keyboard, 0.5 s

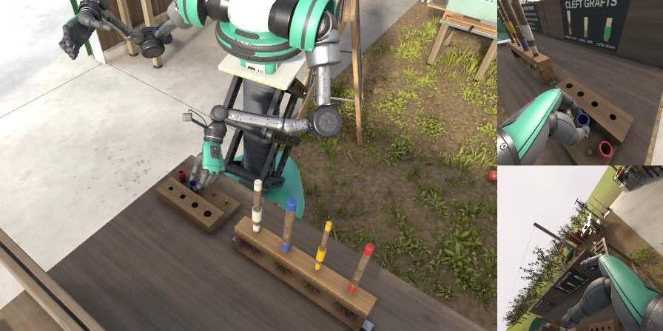R -426 529 973, 66 -4 -75, -74 10 -66, 96, tips 15 -12 123, 21 106 124, 4 106 125, -13 107 122, -28 104 102. L -162 903 777, -52 83 -21, -38 -1 92, 11, tips 15 -29 125, 15 -65 125, 7 -44 71, -10 -41 63, -21 -39 57. Base. Camera 953, 0 73 69, 100 0 0

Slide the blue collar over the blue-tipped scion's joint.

L> r14 w1 x11 thumb 0 -2 -1 index 0 1 0 middle 0 0 -4 ring 0 0 -4 little 0 0 -4
